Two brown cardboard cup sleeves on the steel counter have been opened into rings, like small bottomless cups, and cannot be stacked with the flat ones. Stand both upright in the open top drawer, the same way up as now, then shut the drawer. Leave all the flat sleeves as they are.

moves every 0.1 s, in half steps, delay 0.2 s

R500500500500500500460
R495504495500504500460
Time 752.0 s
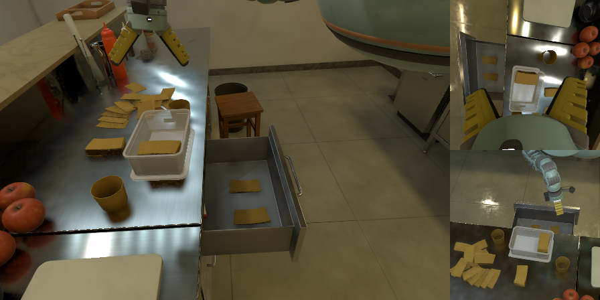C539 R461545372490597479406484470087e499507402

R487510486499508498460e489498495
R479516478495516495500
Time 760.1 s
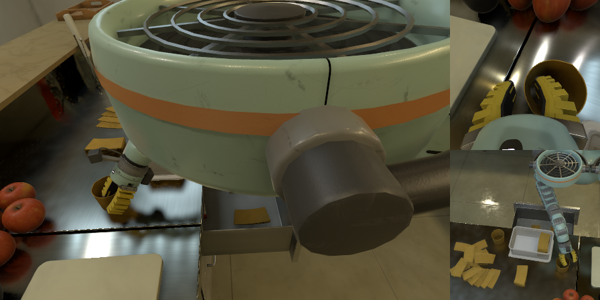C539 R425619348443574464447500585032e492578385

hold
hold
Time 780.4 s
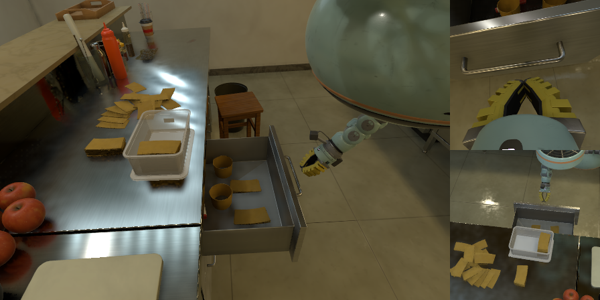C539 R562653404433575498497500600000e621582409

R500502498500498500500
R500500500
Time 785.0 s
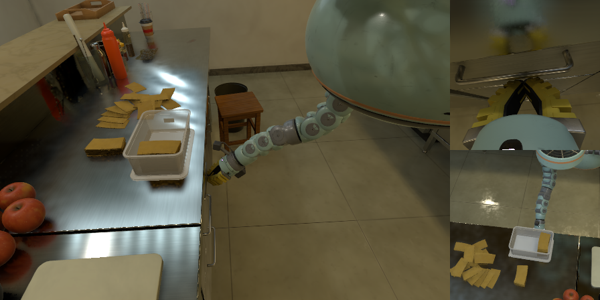C539 R480655401423564496495500600000e556602397

R539500499499500494540
R568502500501500488540
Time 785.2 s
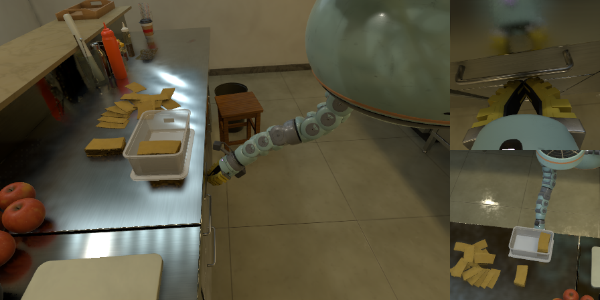C539 R481655401423564496495500600000e557602397

R580502501500500484540
R574500502502500484540e552486482
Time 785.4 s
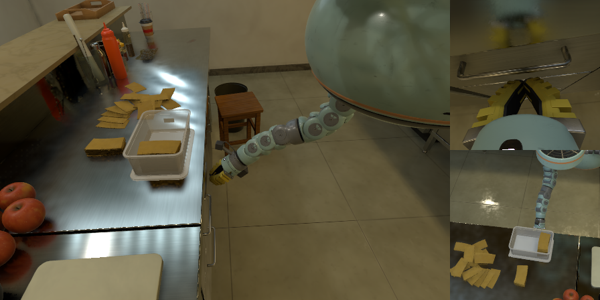C539 R486655401425566496495500600000e562601395

R558502500501500488540e542490490
R537502501499500494540
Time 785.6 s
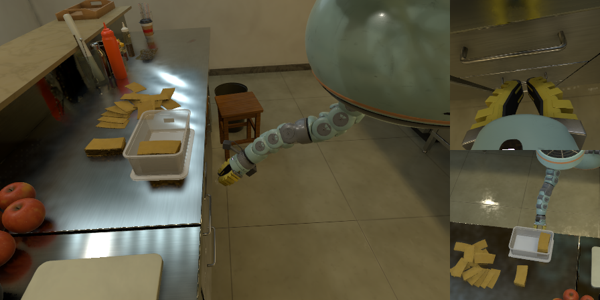C539 R494655402429570497496500600018e568599392

R523502499499500496540
R510498500500498498540
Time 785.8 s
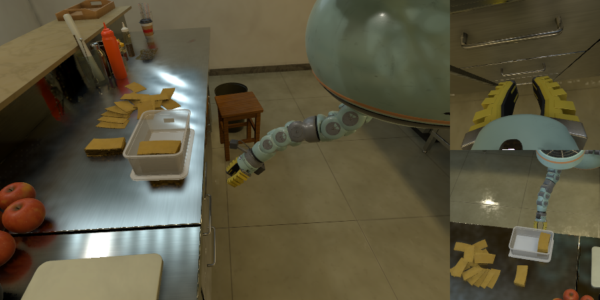C539 R499655402431573497496500600031e570599392

R502498499500500500539
R500500500500500500500
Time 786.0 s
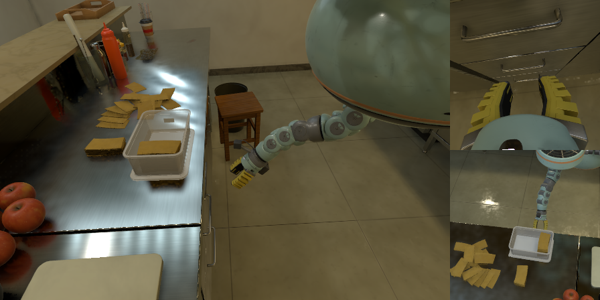C539 R501655402433574497496500600052e572599392

hold
hold
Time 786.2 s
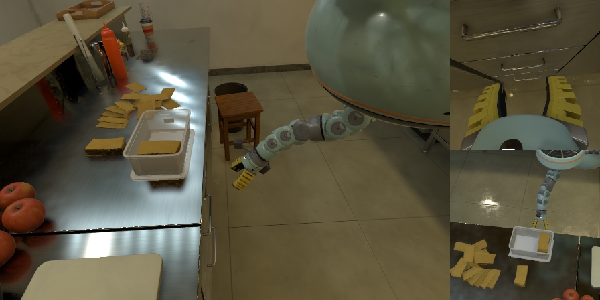C539 R502655402432574497495500600069e572599391

hold
hold
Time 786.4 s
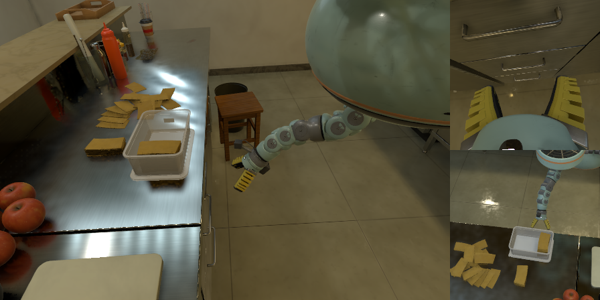C539 R502655402433574497495500600084e572599392

hold
hold
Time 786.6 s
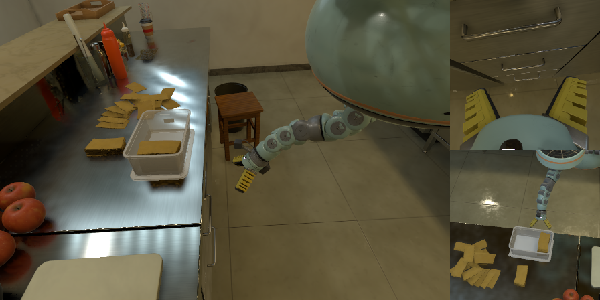C539 R502655402433574497495500600087e572599392

hold
hold
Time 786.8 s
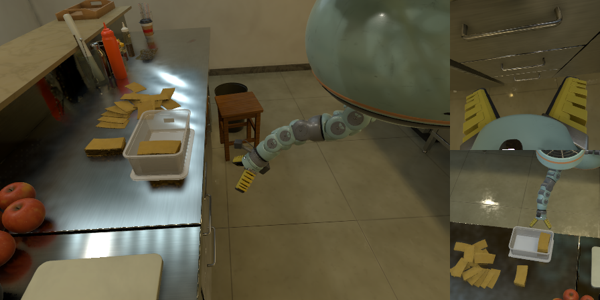C539 R502655402433574497495500600087e572599392

hold
hold
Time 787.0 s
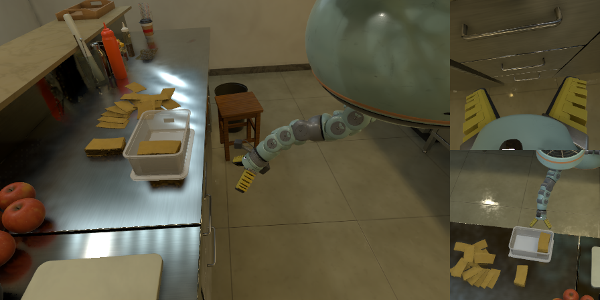C539 R502655402433574497495500600087e572599392

hold
hold
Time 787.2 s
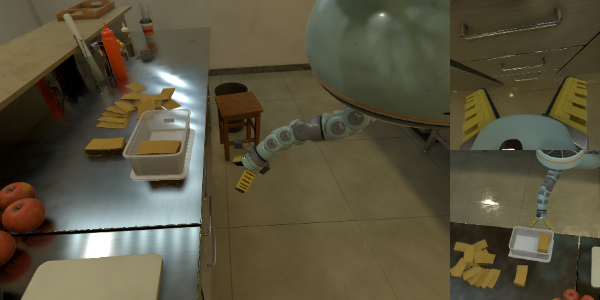C539 R502655402433574497495500600087e572599392

hold
hold
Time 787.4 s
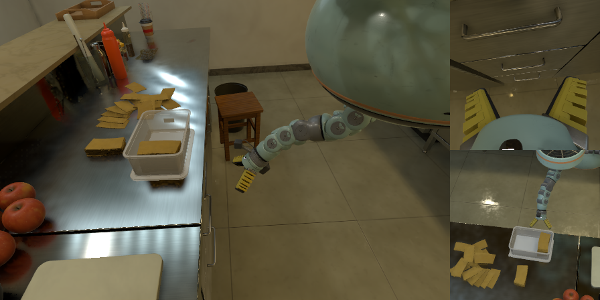C539 R502655402433574497495500600087e572599392

done
